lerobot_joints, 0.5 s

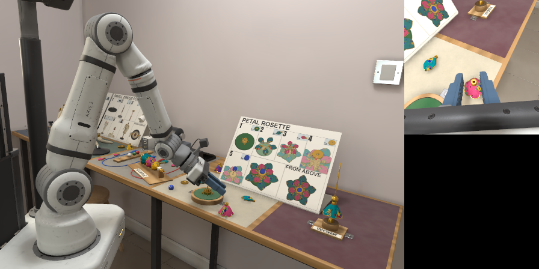R joints -38 13 143 -117 39 -27, 484 179 87, 80 -8 -60, -10 -99 0, 26. Torso joints 352. Base. Camera 385 -695 475, 3 97 -23, 100 -2 5
{"j1.pos": -38.5, "j2.pos": 13.2, "j3.pos": 142.5, "j4.pos": -116.6, "j5.pos": 38.6, "j6.pos": -26.9, "grip.pos": 24, "t1.pos": 351.7, "forward.pos": 0.0, "left.pos": 0.0, "turn_left.pos": 0.0}

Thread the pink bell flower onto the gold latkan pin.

{"j1.pos": -38.1, "j2.pos": 14.4, "j3.pos": 142.3, "j4.pos": -117.9, "j5.pos": 38.7, "j6.pos": -25.8, "grip.pos": 24, "t1.pos": 351.6, "forward.pos": -0.1, "left.pos": 0.0, "turn_left.pos": 0.0}
